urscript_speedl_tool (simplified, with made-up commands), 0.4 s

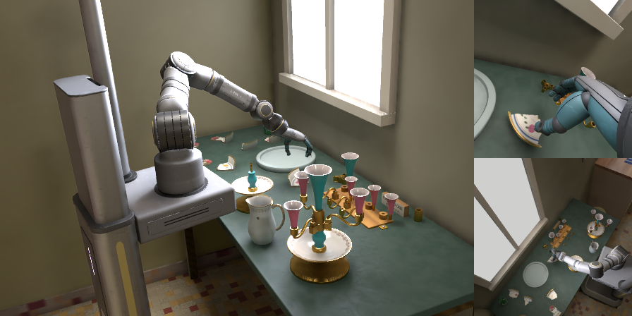R 166 642 1562, 8 96 27, 97 -1 -25, 51, tips 13 7 105, 20 71 105, 5 71 105. Base. Camera 761, -3 38 92, 100 7 0

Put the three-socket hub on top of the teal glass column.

speedl(in_tool([0.018, 0.191, 0.088, 0.01, -0.10, 0.01]), a=5)
rq_move(92)
set_thumb([0.000, 0.000, 0.000])
set_index([0.000, 0.000, 0.000])
set_middle([0.000, 0.000, 0.000])
set_base([0.000, 0.000, 0.000])
